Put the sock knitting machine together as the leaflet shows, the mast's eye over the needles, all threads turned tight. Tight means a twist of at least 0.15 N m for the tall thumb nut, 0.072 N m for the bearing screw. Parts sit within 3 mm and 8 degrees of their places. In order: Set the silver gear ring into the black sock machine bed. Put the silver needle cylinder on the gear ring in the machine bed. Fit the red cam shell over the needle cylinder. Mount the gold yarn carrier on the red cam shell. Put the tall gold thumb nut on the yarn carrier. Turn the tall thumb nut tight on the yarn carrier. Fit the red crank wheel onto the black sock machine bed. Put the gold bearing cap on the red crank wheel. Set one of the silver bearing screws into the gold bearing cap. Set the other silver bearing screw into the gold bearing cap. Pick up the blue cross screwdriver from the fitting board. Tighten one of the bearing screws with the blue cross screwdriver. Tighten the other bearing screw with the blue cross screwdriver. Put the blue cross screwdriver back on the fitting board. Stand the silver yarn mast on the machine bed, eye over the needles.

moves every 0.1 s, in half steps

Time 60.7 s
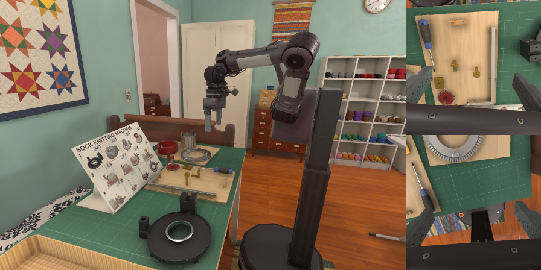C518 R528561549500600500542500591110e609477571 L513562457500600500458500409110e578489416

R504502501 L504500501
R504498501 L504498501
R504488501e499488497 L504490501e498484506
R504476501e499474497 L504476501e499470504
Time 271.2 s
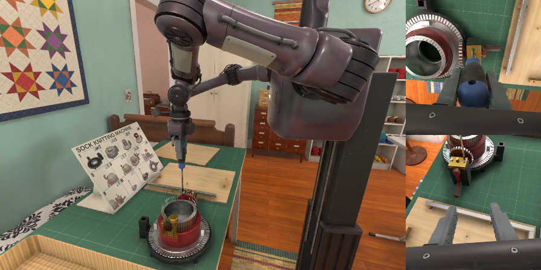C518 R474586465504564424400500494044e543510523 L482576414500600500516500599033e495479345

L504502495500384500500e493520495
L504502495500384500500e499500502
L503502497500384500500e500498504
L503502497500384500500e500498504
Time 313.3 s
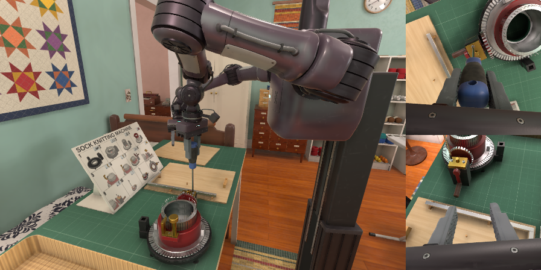C518 R474586465504564424400500494044e543510523 L492576412499600501435500424033e494482342

L503514497502508501500
L501510496502550501500
L501510496500594500500e507478509
L501510496499612502500e509470514
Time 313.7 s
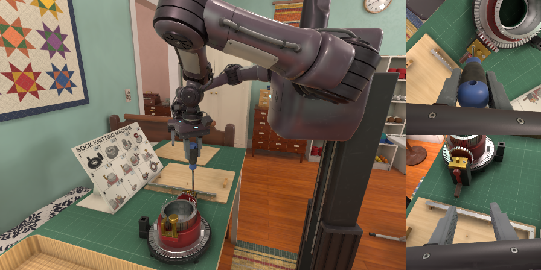C518 R474585465504564424400500494044e543510523 L492576412500600502407500462033e495480342

L501510496499616502500e510470513
L500510496497618501500e510472517
L500510496497618501500e510472517
L501510496499618502500e512470518
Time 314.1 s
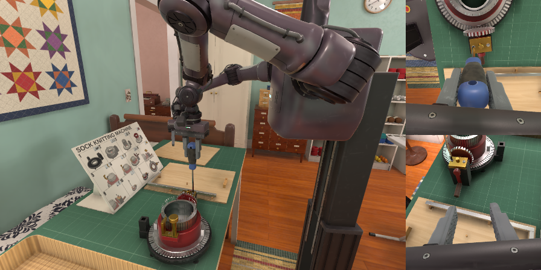C518 R474585465504564423400500494044e543510523 L492576412501600502413500548033e497473344

L501510496499616502500e513470520
L501510496499618502500e516470526
L501510496499618502500e518470526
L501508496499616502500e519468527
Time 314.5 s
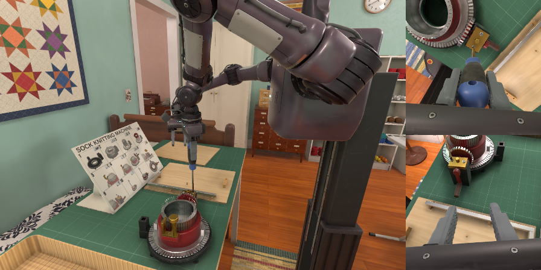C518 R474586465504564424400500494044e543510523 L492576412502600501483500599033e501467349

L501508496499618504500
L501508496499618504500
L500508496499616502500
L500508496499616502500e526468532
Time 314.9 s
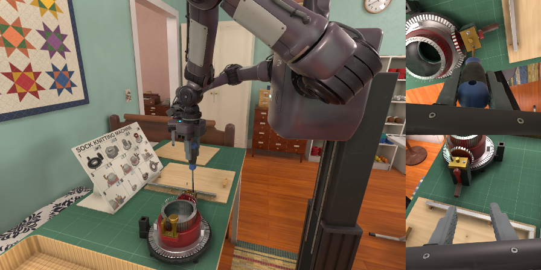C518 R474585465504564424400500494044e543510523 L492576412501600499566500575033e505461354

L501508498499618502500e530466533
L501506498499618504500
L501506496500616504500e515486517
L501506496501616503500e501498503
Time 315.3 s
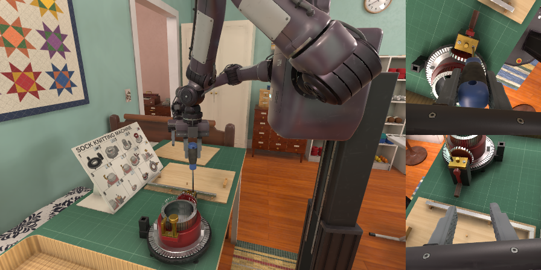C518 R474585465504564423400500494044e543510523 L492577412500600499600500496033e510455359

L499506497499618502500e501500503
L501506498499618502500e503498503
L501506496501616503500e503496499
L501500496501616503500e510490502
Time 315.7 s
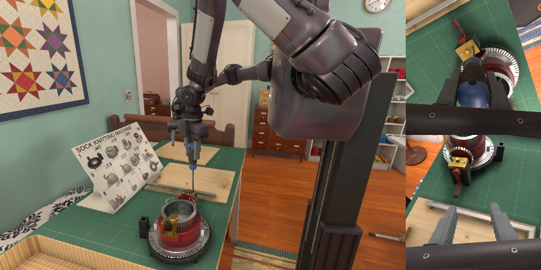C518 R474585465504564424400500494044e543510523 L492577412499600500560501420033e510455359

L501494498499602502500
L501492498499518502500
L503496499500430500500
L503500497503392499500
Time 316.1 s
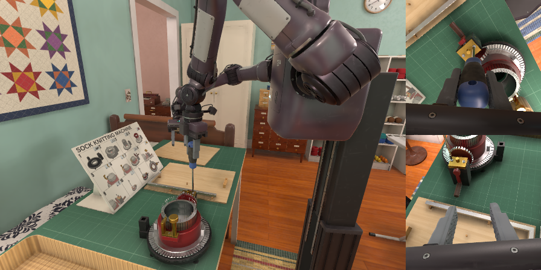C518 R474585465504564423400500494044e543510523 L492575413498600500556501417033e510454358

L500502496502384501500
L500502496500384500500
L503502499500384500500e480526486
L503500499500384500500
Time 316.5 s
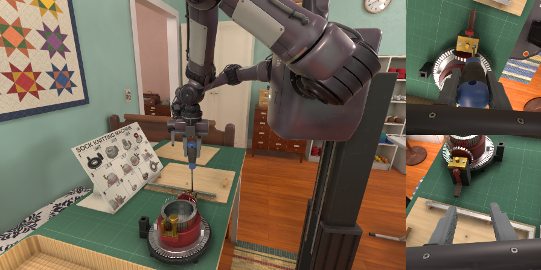C518 R474586465504564424400500494044e543510523 L492575412499600499600501503033e505461353

L503500499500386500500
L501502496502386501500e481526482
L501502496502384501500
L501502496500384500500
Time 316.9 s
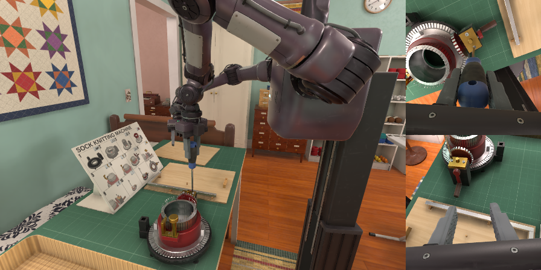C518 R474585465504564424400500494044e543510523 L492575412500600499561500579033e500467349

L501502496500384500500
L503502497502384501500e488526482
L503500497502384501500
L503500497501386498500e492522488
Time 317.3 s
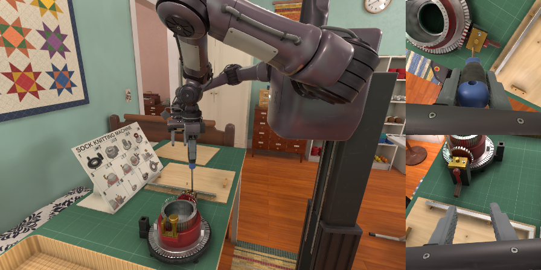C518 R474586465504564424400500494044e543510523 L492575412501600500476500597033e497474345

L503502497501384498500e494514493
L503502497500384500500
L503502497500384500500
L503502497501384498500e493524491
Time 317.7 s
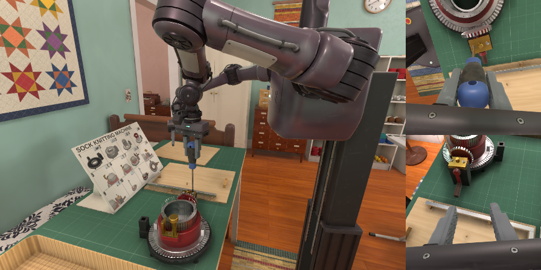C518 R474586465504564424400500494044e543510523 L492576412501600501409500542033e495480342

L503500497500386500500e497512497
L503500499500384500500e500498500
L504502500502384501500
L504508500502384501500
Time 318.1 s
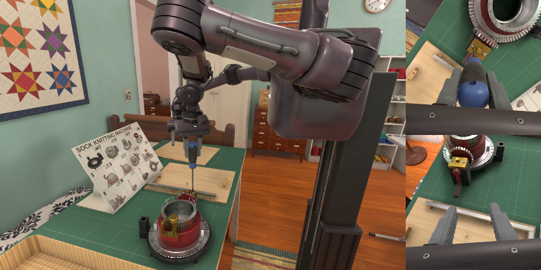C518 R474585465504564424400500494044e543510523 L492576412499600502410500456033e494482341

L503514497501400498500
L500510496500484500500
L501508496500572500500
L501506496500608500500e507474505
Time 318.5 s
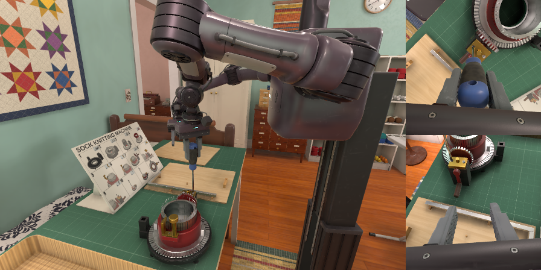C518 R474586465504564424400500494044e543510523 L492577412500600502407500463033e493486341

L501506496500616500500
L501506496499618502500
L501506496499618502500e509468514
L501506496499618502500
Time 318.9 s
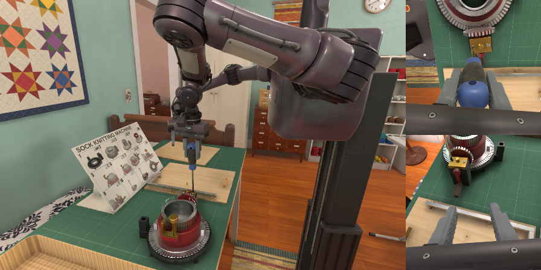C518 R474585465504564424400500494044e543510523 L492577412501600502412500548033e495479342

L501506496499620502500
L501506496499620502500e512468520
L500506496499618502500
L501506496499618502500
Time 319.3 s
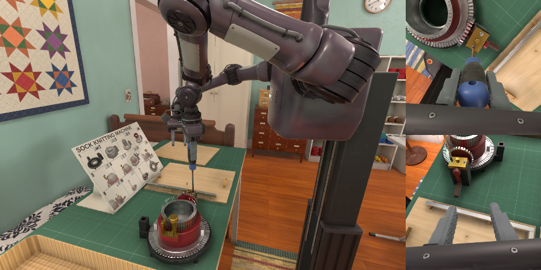C518 R474585465504564424400500494044e543510523 L492577412502600501483500599033e497473345

L501506496499618504500e518464526
L501506498499618504500
L499506497499618502500
L499506497499618502500e522464526
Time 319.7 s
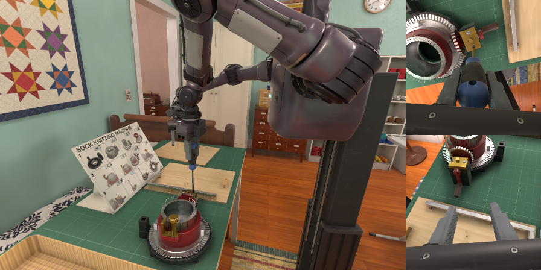C518 R474586465504564424400500494044e543510523 L492577413502600499566500575033e501467350

L501506496501620503500
L501506496500620504500
L501506498500618504500e528468528
L501506498499618502500
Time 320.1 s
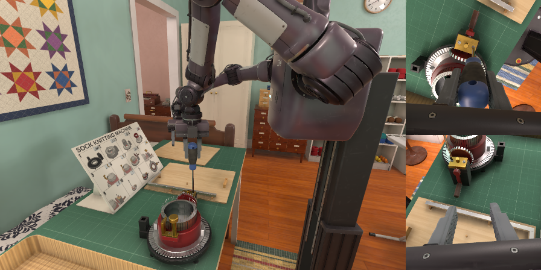C518 R474586465504564424400500494044e543510523 L492577412500600499600500496033e506459355

L501506498501618503500
L501506496501618503500
L501504496501618503500e516484513
L501498496501618503500
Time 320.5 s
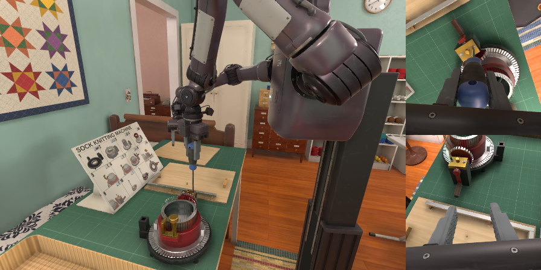C518 R474585465504564424400500494044e543510523 L492577412499600500559501420033e510455359

L501492498499610502500
L501492498499568502500
hold
L503500497
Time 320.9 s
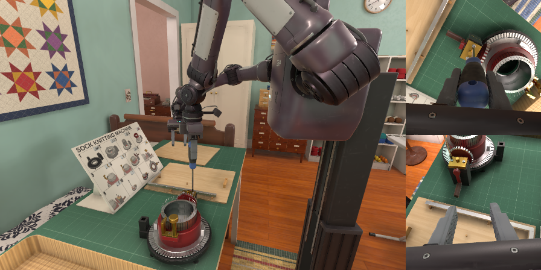C518 R474585465504564423400500494044e543510523 L492575413498600500522501402033e514451362

hold
L501502496500492500500
L501504498500452500500e473522476
L503504499502406501500
